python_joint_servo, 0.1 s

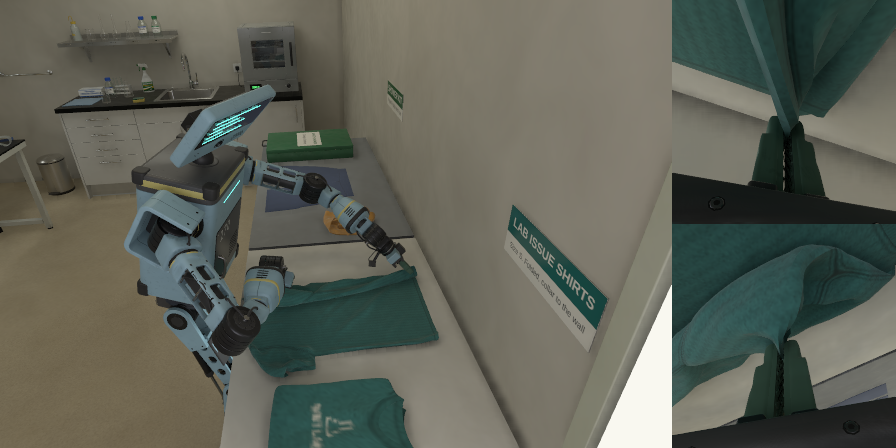R joints 69 40 -92 131 57 -54 9, 253 -18 89, -6 57 -82, -98 10 14, 3. L joints 84 14 -100 47 -133 36 -108, 722 161 47, 67 -2 -74, -13 98 -15, 4. Torso joints 494. Base. Camera 601 -1210 1042, -10 86 -50, 99 10 -3
right.servo_j([1.199, 0.704, -1.606, 2.289, 0.996, -0.945, 0.158])
right.gripper.move(0.003)
left.servo_j([1.472, 0.245, -1.752, 0.821, -2.325, 0.630, -1.877])
left.gripper.move(0.004)
torso.move(0.494)
base.move(0.000, 0.000, 0.000)

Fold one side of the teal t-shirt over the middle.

right.servo_j([1.170, 0.735, -1.630, 2.250, 0.993, -0.881, 0.097])
left.servo_j([1.457, 0.224, -1.750, 0.782, -2.315, 0.609, -1.889])
left.gripper.move(0.006)
